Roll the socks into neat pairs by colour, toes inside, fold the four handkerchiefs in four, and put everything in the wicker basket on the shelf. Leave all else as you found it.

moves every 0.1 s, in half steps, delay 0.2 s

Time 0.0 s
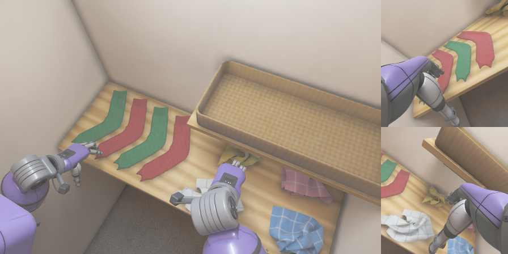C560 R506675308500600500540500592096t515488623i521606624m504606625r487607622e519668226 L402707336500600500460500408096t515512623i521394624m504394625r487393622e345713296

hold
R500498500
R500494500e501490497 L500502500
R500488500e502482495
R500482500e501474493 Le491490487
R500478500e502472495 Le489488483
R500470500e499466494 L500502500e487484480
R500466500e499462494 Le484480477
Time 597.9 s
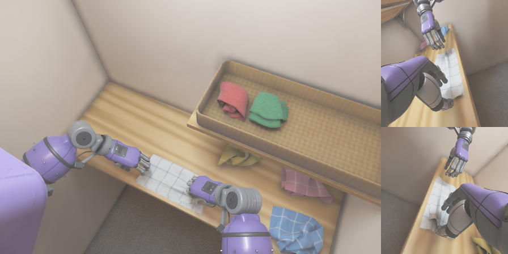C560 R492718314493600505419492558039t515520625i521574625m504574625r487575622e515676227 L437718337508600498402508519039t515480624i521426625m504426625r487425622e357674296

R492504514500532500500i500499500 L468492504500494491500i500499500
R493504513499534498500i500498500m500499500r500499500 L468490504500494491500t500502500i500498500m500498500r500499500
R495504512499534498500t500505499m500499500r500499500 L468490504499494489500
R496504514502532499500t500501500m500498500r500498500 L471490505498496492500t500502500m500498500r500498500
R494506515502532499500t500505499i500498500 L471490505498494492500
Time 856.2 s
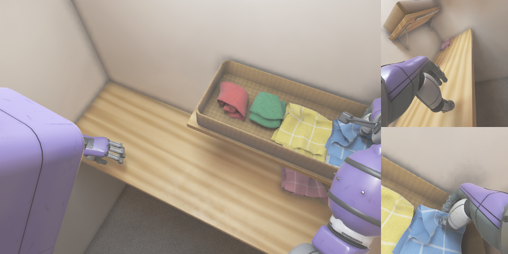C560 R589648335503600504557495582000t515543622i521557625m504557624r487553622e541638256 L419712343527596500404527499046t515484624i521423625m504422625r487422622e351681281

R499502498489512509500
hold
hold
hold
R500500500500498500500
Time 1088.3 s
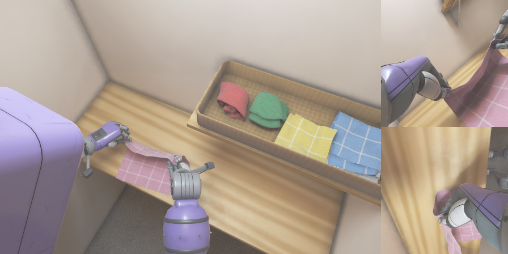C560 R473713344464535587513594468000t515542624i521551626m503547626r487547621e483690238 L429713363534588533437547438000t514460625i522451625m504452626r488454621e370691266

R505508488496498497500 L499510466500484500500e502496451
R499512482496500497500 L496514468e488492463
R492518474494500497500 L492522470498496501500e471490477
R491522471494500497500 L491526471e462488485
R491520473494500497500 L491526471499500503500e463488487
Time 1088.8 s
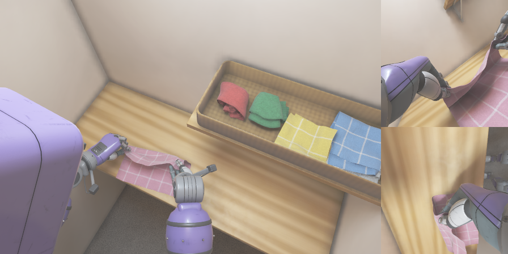C560 R474715340463538585515593465000t515542624i521551626m503547626r487547621e484691236 L428715355529588537446547430000t514460625i522451625m504452626r488454621e369690254

R491520473492500498500 L491524473497500504500e475490484
R492516474492500498500 L493520476497500502500
R492518477494500497500 L493520476495500503500
R492520477494500497500 L493522476495500503500
R493516479494500497500 L494520478495500503500
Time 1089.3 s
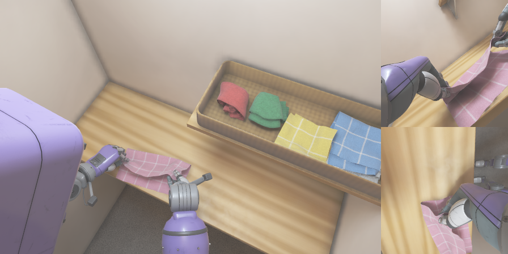C560 R472720333464544582517590460000t515542624i521551626m503547626r487547621e483692232 L426721348527589536446545429000t514459625i522451625m504452626r488454621e362687250

R494514481492500498500 L494520481497500502500
R494514481492500498500 L495520482497500504500
R493512483494500497500 L495518482496500505500
R496508489 L497510490
L498504497
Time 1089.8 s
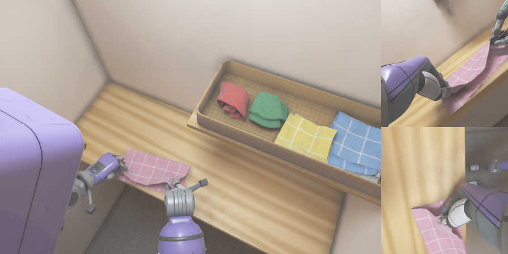C560 R470725328465550580519587454000t515542624i521551626m503547626r487547621e482692228 L424727342525591532444541427000t514459625i522450625m504452626r488454621e361686246

hold
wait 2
Rt501515494i499488495m501495497 L500500500498500501500t502482493i498510496m500505497r499499501
R499498503t501509497i500493497m501499498r500502501 L499500498495500503500t501488496i498505498m500502498r499497501e497500506
Rt500497499i500504499m501508499r500509501 L499500498491500505500t501500499i499493501m500493499r500491500
R499498503t500499500i500501499m501505499r500506500 L499500498492500507500t501499499i500498500m500496499r500495500
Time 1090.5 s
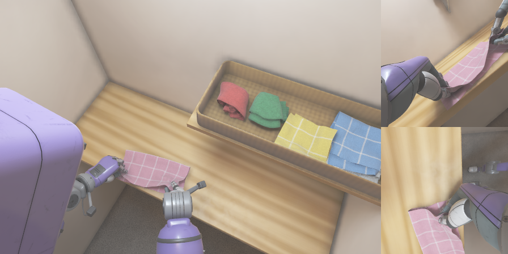C560 R470726326466551579520586453000t515542624i521551626m503547626r487548621e482692228 L424728341523593530444538427000t514459625i522450625m504452626r487453622e361686246

R498498501t499492501i499506499m501510499r501509500 L499500498494500506500t501504499i500490500m501491499r500492500
Rt500494501i499504499m500505500r500504500 L499500498492500507500t502500499i500495499m500497500r500499500
R498496501t500490500i500509499m500509500r500508500 L499500498489500509500t502506499i500489497m500493500r500494500e500504516
R501496502t500497500i500503501m500502501r500503500 L499498498485500511500t501503500i500497499m500498500r500497500
R500494500t500494500i500507501m500506500r500507500 L497498499484500512500t500508501i500493501m500493501r500492500
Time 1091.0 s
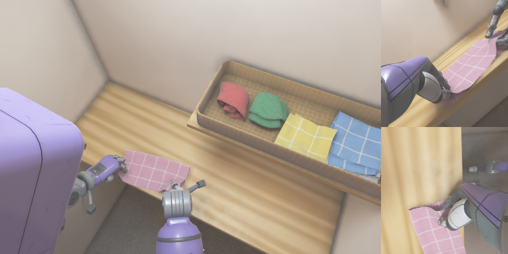C560 R469725326466551579520586453005t515537624i521557625m504557625r488557622e481692228 L423728340519595524442531424002t515462624i521445626m504444625r487445622e362686247

R502494499t500497500i500503501m500503500r500504500 L498496497484500512500i500497502
R502496492t500495500i500505500m500506500r500506500 L498496497487500510500t500510500i500492500m500490500r500490500
R506498485t500499500i500501500m500502500r500502500 L498496497491500508500t500502500i500499500m500498500r500498500
R505498481t500497500i500503500m500504500r500504500 L497496495492500507500t500506500i500494500m500495500r500494500
R505498484m500502500r500502500 L497494495492500507500t500502500i500498500m500498500r500498500
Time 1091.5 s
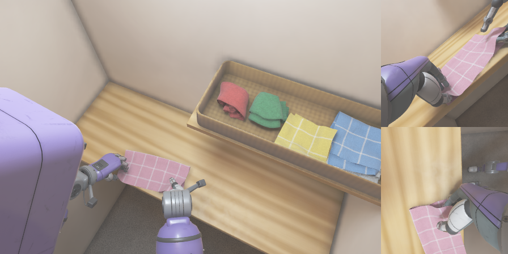C560 R470724326466551579520586453020t515529624i521564626m504564625r487565622e481692228 L422728339510599512440515421019t515470625i521436626m504436626r487436622e363688252

R505498484t500496500i500503500m500503500r500503500 L496486497t500507500i500493500m500493500r500493500
R506498483t500498500e514498483 L496478497t500501500i500499500m500499500r500499500
R508496477t500498500i500502500m500502500r500502500e514498480 L498474497t500505500i500495500m500495500r500495500
R509492475t500498500i500502500m500502500 L498472497t500502500i500498500m500498500r500498500
R509490472 L498472497t500504500i500496500m500496500r500496500
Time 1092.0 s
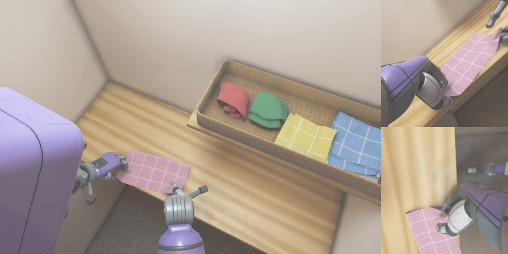C560 R471723322466551579520586453028t515525624i521568626m504568625r487569622e483692224 L421725338505600507440509421032t515477624i521430625m504429626r487429622e364688254

R509488475501498502500r500501500 L499474498
R508478477501494502500 L499484498
R510464481504490503500t500499500i500501500m500501500r500501500
R508458482506488503500 L500498500
R507460484506488503500
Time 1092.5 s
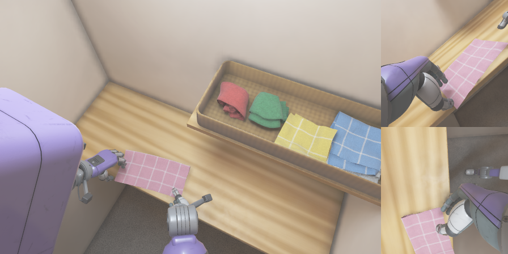C560 R473720315464551578521586454031t515524624i521570626m504570625r487571622e485692218 L421719337506600507440509421039t515480624i521426625m504426626r487425622e363688255

R504474491
R501488497503498501500
hold
hold
R492500507503484498500t501497500i500502500m500502500r500503500 L489494504
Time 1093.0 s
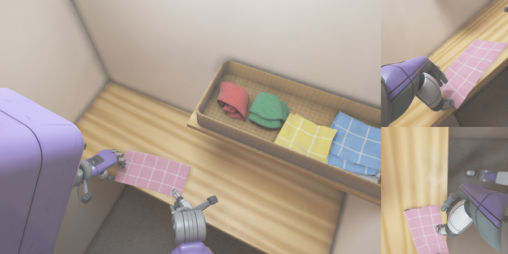C560 R474712312458547578522588459033t514523624i521571626m504571625r487571622e488691215 L421719337505600507440509421039t515480624i521426625m504426626r487425622e363688255

R481502515506468494500t501493500i500506500m500506500r500507500 L477490508502500499500
R476502518508460491500i500506500r500506500e534494520 L472486511
R473502517511460491500e533494518 L472486511502500499500
R474502515511462491500e529494518 L471486509502500499500
R476500514511462491500 L473486508
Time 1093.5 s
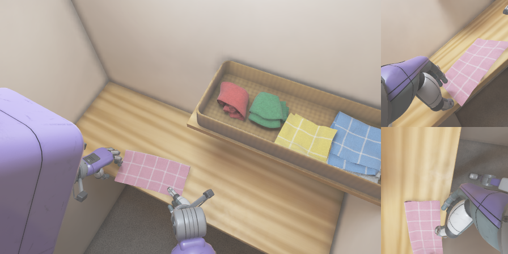C560 R471712314447546571532589467043t515518624i521576626m504576625r487577622e492691218 L417717338506600508440510421039t515480624i521426625m504426626r487425622e360687255

R476500514511462491500 L471484509502500499500
R477502513511462491500 L472486511503500498500
R476500511511462491500 L473486509
R478500510511462491500 L473486509501500497500
R478500510511464491500 L474486510501500497500
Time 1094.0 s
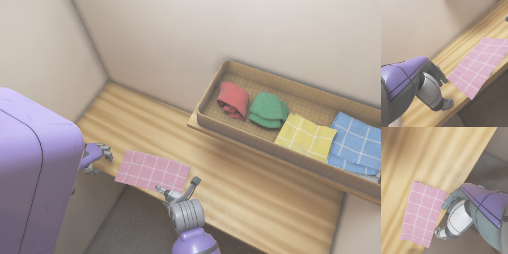C560 R463713317427544552547588492046t515516624i521577626m504577625r487578622e499689223 L409713341507599510440512421039t515480624i521426625m504426626r487425622e353684256

R478502510513464490500 L474488510502500499500
R477502508513462490500 L482492505
R480500509514464492500
R482500508514464492500
R481502506514464492500
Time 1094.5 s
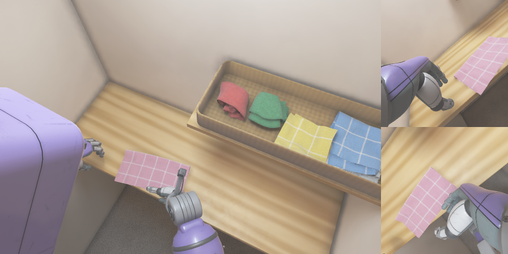C560 R457713319418546533553583515046t515516624i521577626m504577625r487578622e503687228 L404710343508599511440514421039t515480624i521426625m504426626r487425622e349682257

R482502505513464490500
R482502505513464490500
R483500507516464491500
R482502505514464492500
R484502504514464492500e517486522
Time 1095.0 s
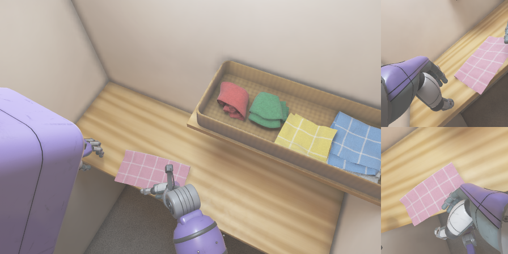C560 R452714320414551509549575544046t515516624i521577626m504577625r487578622e507685234 L404710343508599511440514421039t515480624i521426625m504426626r487425622e349682257

R485502506516464491500
R487502505516466491500
R486502503516466491500
R490502506517464493500
R489504504517464493500
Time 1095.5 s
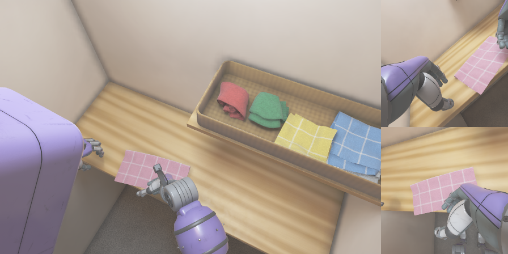C560 R448714320418556492538565565046t515516624i521577626m504577625r487578622e509682239 L404710343508599511440514421039t515480624i521426625m504426626r487425622e349682257

R491502505517466493500
R489502504516466491500
R492502507516466491500
R491504505518466492500
R494504506518466492500
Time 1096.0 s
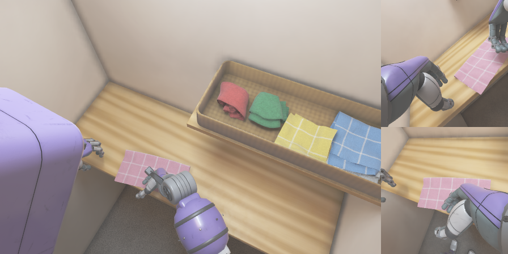C560 R446715321429565475517551584046t515516624i521577626m504577625r487578622e511680246 L404710343508599511440514421039t515480624i521426625m504426626r487425622e349682257

R494504506517468493500
R495504507517468493500
R494506506518466492500
R497504506518466492500
R497504506518466492500
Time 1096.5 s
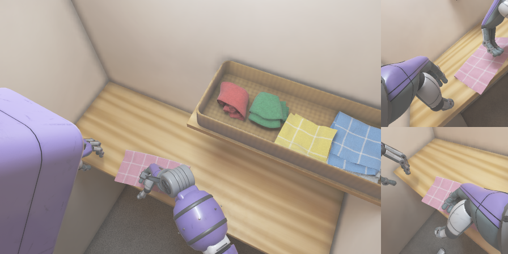C560 R445717322441574467496538592046t515516624i521577626m504577625r487578622e512678249 L404710343508599511440514421039t515480624i521426625m504426626r487425622e349682257

R498504508518468492500
R496504509518468492500
R498504508518468492500
R499504510518468492500
R500504509519468494500
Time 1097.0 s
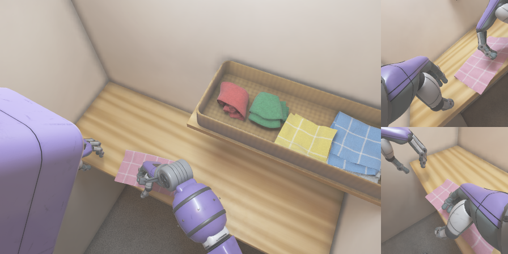C560 R444718324457583465470524592046t515516624i521577626m504577625r487578622e512675254 L404710343508599511440514421039t515480624i521426625m504426626r487425622e349682257

R499504510519468494500
R500504512519468494500
R500504512518470492500
R501504513520468491500
R501504513521468493500
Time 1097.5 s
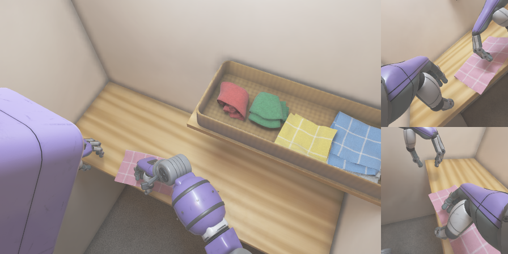C560 R445720326472591469446512583046t515516624i521577626m504577625r487578622e512673259 L404710343508599511440514421039t515480624i521426625m504426626r487425622e349682257

R502504512519470494500
R502504512519470494500
R502502515520470491500
R502504515520470491500
R503502517521470493500
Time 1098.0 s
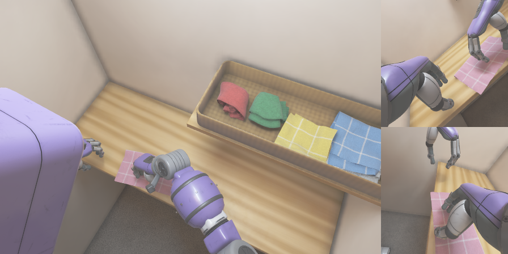C560 R446721330487597481424502565046t515516624i521577626m504577625r487578622e511670263 L404710343508599511440514421039t515480624i521426625m504426626r487425622e349682257

R504502516519470494500
R503502517519470494500
R503504517518470492500
R504512519511476496500
R507520521505482497500m500501500r500501500
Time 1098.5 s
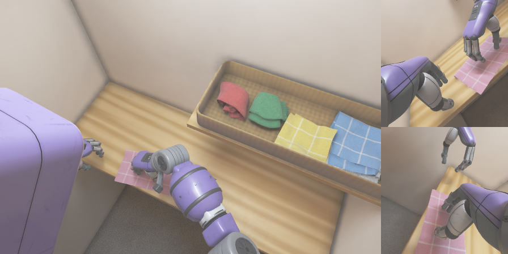C560 R447722335496600496410498544046t515516624i521577626m504577625r487578622e510668266 L404710343508599511440514421039t515480624i521426625m504426626r487425622e349682257

R510526522502486499500
R509524520499486498500
R505522513
R501518506
R500518500
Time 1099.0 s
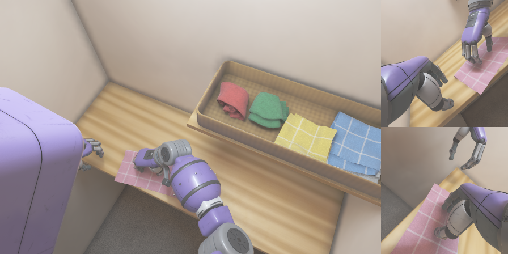C560 R449727340499600500404498528046t515516624i521577626m504578625r487578622e505667271 L404710343508599511440514421039t515480624i521426625m504426626r487425622e349682257

R502514499
R500510500
hold
Rt499500500
hold
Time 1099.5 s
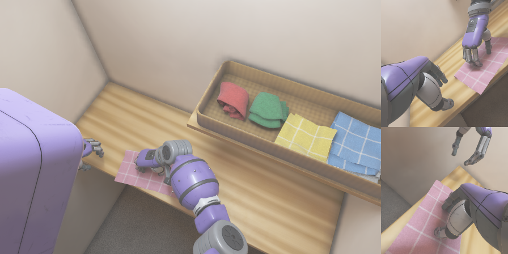C560 R449730341499600500404499527046t516516624i521577626m504578625r487578622e503667272 L404710343508599511440514421039t515480624i521426625m504426626r487425622e349682257

Rt499502500i500499500m500498500r500498500
R503504498t500508499i500495499r500493500
R505504497t501515498i500491499m500496499
R505504497t501521496i500488498m500494499
R506504499t501518496i500490498m500494499r500496500
R506502499t501513497i500491498m500493499r500495500
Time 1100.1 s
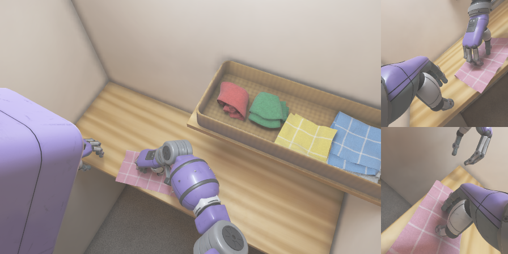C560 R449730341499600500404499527028t516528623i521569625m504574624r487572622e503667272 L404710343508599511440514421039t515480624i521426625m504426626r487425622e349682257

R508502498i500494499m500494500r500494500
R506500499t500503500r500495500
R506500499i500498500m500496500r500496500
R506500499t499499501r500496500
Ri500499501r500496500
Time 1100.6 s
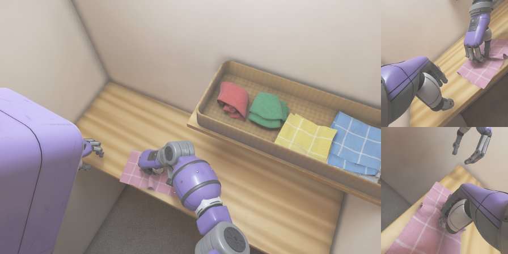C560 R451730340499600500404499527007t517541620i521560623m504566624r487565622e504667271 L404710343508599511440514421039t515480624i521426625m504426626r487425622e349682257

R503500498i500499501m500498500
R503500498t500498502i500500501m500499501r500498500
Rt499496502r500498500
R502502499t499495502i500502501r500498500
Ri500501501r500497500
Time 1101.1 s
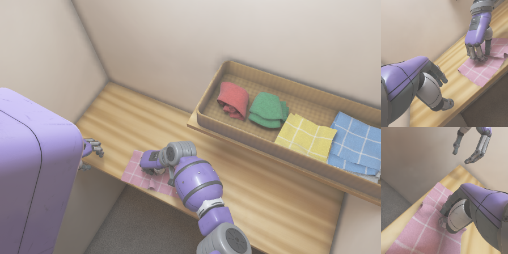C560 R452730340499600500404499527008t516538622i521559624m504563624r487560622e505667271 L404710343508599511440514421039t515480624i521426625m504426626r487425622e349682257

Rt500497501i500501501
Rt500497501
Rt500497501i500502500
Rt500499500i500501500m500499500
Rt500501500i501500500
Rt500503500i500498500m500498500
R503502501t501508498i500495499m500497500
Rt501512496i499493498m500496499
Rt501511496i499493498m500495499r500498500
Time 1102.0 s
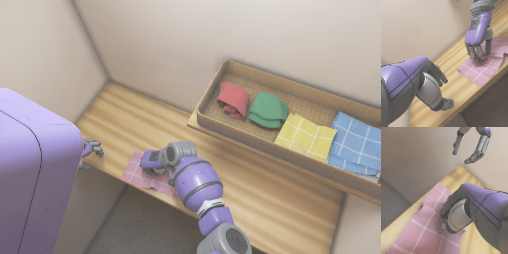C560 R452730340499600500404499527010t515536623i521559624m504562625r487558622e505667271 L404710343508599511440514421039t515480624i521426625m504426626r487425622e349682257

R502502499
hold
Rt501508498i500494498m500498500r500499500
Ri500493498r500499500
hold
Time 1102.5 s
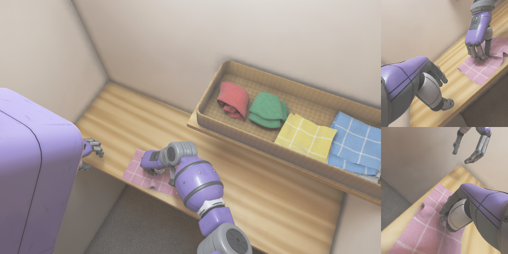C560 R452730340499600500404499527000t516542622i521557625m504557624r487555622e505667270 L404710343508599511440514421039t515480624i521426625m504426626r487425622e349682257

Rt501509497i500492498m500498499r500498500
R500500500m500497499r500498500
R500498500i500491497e506494503
R502496499t501510496
R502494499r500499500
R498486497500502500500m500497499
R497476495501506502500
R498472492501510502500
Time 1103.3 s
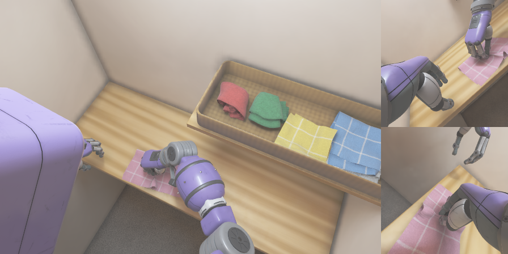C560 R453729340499600500404499527000t516542622i521556625m504556624r487553622e507667271 L404710343508599511440514421039t515480624i521426625m504426626r487425622e349682257

R501472490501512502500
R507466487501514502500
R514458480500520504500r500499500
R519454478501522506500
R521456477503522505500 L500500500
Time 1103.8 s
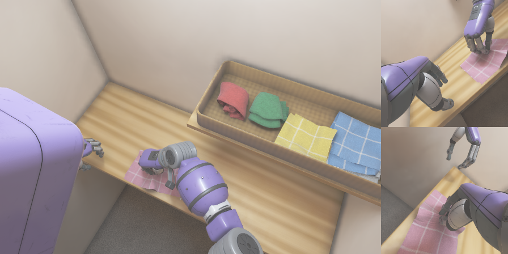C560 R453721337498600501407497537000t516542622i521556625m504555624r487552622e514666265 L404710343508599511440514421039t515480624i521426625m504426626r487425622e349682257

R521454477502522503500
R520456475500524504500
R527456478502524503500
R532460480503526505500
R537458479503526505500
